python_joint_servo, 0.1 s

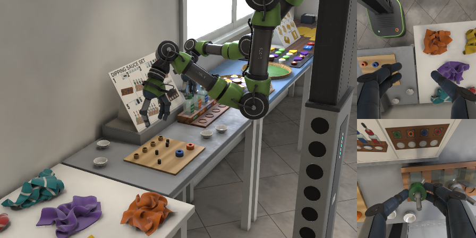R joints 11 28 56 37 -93 77, 619 -263 141, -1 -4 -100, 2 -100 4, 26, tips 0 -22 144, 12 22 146, -12 21 147. L joints 20 -4 129 -35 -100 -134, 388 399 313, 0 0 -100, 17 99 0, 59, tips 0 38 145, 12 -38 146, -12 -38 146. Torso joints 807. Base. Camera -435 1652 968, 46 -79 -40, -87 -50 -1
right.servo_j([0.191, 0.495, 0.984, 0.642, -1.630, 1.351])
right.gripper.move(0.026)
right.move_thumb(0.000, -0.022, 0.144)
right.move_index(0.012, 0.022, 0.146)
right.move_middle(-0.012, 0.021, 0.147)
left.servo_j([0.352, -0.075, 2.252, -0.604, -1.744, -2.333])
left.gripper.move(0.059)
left.move_thumb(0.000, 0.038, 0.145)
left.move_index(0.012, -0.038, 0.146)
left.move_middle(-0.012, -0.038, 0.146)
torso.move(0.807)
base.move(0.000, 0.000, 0.000)

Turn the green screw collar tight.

right.servo_j([0.196, 0.436, 1.077, 0.666, -1.507, 1.557])
right.gripper.move(0.011)
right.move_thumb(0.000, -0.001, 0.135)
right.move_index(0.012, 0.007, 0.140)
right.move_middle(-0.012, 0.004, 0.140)
left.servo_j([0.352, -0.075, 2.252, -0.604, -1.743, -2.332])
left.move_index(0.012, -0.038, 0.147)
left.move_middle(-0.012, -0.038, 0.147)
